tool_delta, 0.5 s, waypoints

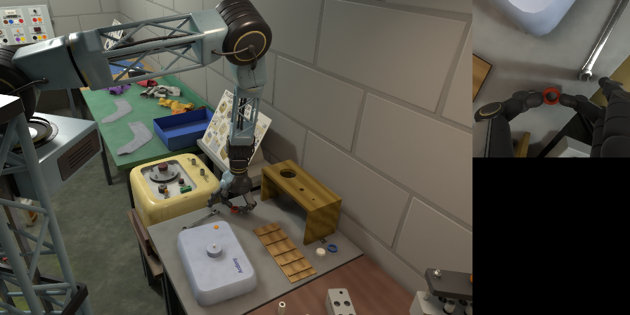R 0 856 1032, -5 100 3, -86 -6 52, 26, tips 0 -25 158, 30 96 175, 0 23 161, -30 106 171. Camera 878, 0 52 85, 100 0 0

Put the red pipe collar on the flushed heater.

R489522488500501500485t500505498i500499501m500493497r500492504
